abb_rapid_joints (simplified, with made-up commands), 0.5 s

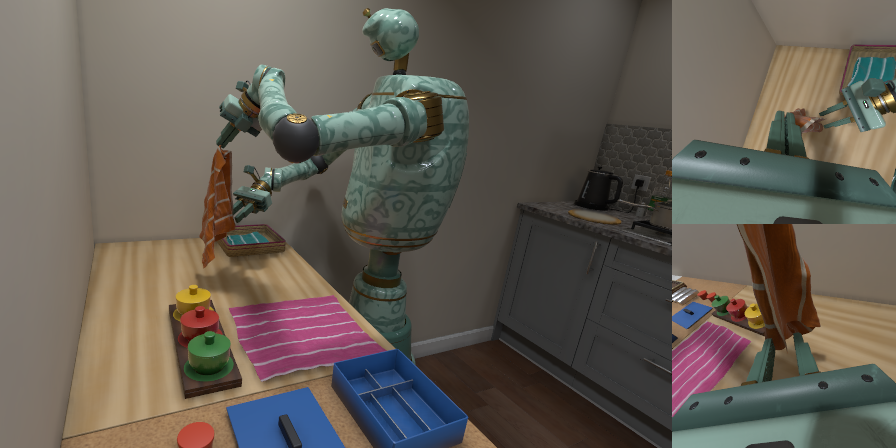R joints 38 35 -67 102 43 -26 16, 476 -12 190, 52 74 -43, 82 -57 1, 27. L joints 77 27 -64 113 86 -106 39, 506 39 412, 57 -28 -77, -80 -39 -45, 2. Torso joints 451. Base. Camera 352 1169 537, -15 -95 -28, -99 13 10
T_ROB_R: MoveAbsJ [38.1,35.5,-67.0,102.3,43.2,-25.9,16.2], v10, fine, tool0;
T_ROB_R: g_MoveTo 27.3;
T_ROB_L: MoveAbsJ [77.3,26.8,-64.1,112.9,86.1,-106.1,38.5], v10, fine, tool0;
T_ROB_L: g_MoveTo 1.7;
Set_torso [451.2];
Set_base [0.0,0.0,0.0];

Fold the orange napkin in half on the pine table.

T_ROB_R: MoveAbsJ [38.8,32.9,-67.5,99.3,43.0,-25.5,15.6], v40, fine, tool0;
T_ROB_L: g_MoveTo 5.1;
